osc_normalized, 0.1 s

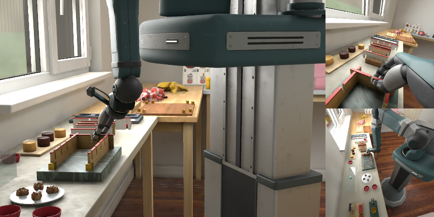R 114 -510 71, 42 -33 -84, -51 -86 8, 1, tips 15 38 123, 21 54 125, 3 54 124. Base. Camera 463 744 356, -41 -90 -16, -91 42 -1

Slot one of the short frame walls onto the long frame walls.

[0.000, 0.000, 0.000, 0.000, 0.000, 0.000, 1.00, -0.001, -0.028, 0.017, 0.004, 0.018, 0.013, 0.002, 0.021, 0.015, 0.000, 0.000, 0.000]
